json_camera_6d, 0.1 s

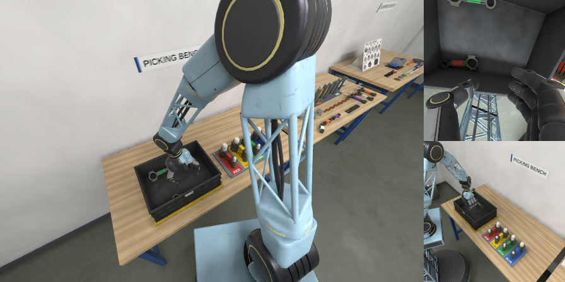R -136 167 788, 10 66 74, 76 -53 38, 64, tips 0 -45 176, 30 43 178, 0 43 178, -30 43 178. Base. Camera 1669, 0 -68 -74
{"arm": {"position": [-0.136, 0.167, 0.788], "rotation": [-0.645, -0.528, 0.552, 0.758, -0.533, 0.376], "gripper": 0.064, "thumb": [0.000, -0.045, 0.176], "index": [0.030, 0.043, 0.178], "middle": [0.000, 0.043, 0.178], "ring": [-0.030, 0.043, 0.178]}, "base": [0.000, 0.000, 0.000]}

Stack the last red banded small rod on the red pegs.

{"arm": {"position": [-0.163, 0.195, 0.785], "rotation": [-0.654, -0.521, 0.548, 0.751, -0.536, 0.387], "gripper": 0.065, "thumb": [0.000, -0.045, 0.176], "index": [0.030, 0.043, 0.178], "middle": [0.000, 0.043, 0.178], "ring": [-0.030, 0.043, 0.178]}, "base": [0.000, 0.000, 0.000]}
